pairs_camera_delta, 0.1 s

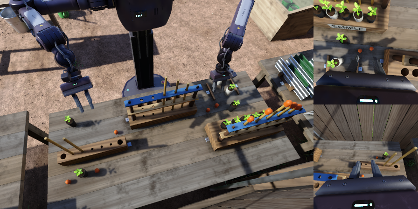R -291 13 740, 28 91 32, -92 35 -19, 31. L 357 -91 1029, 8 74 67, -96 23 -13, 41. Base. Camera 1780, 1 -47 -88

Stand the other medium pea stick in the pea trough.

R: position x=-53 y=+25 z=-11 rotation rx=-0.4 ry=+1.2 rz=+3.0 | L: position x=+0 y=+0 z=+0 | base forward=+0 left=+0 turn_left=+0.0
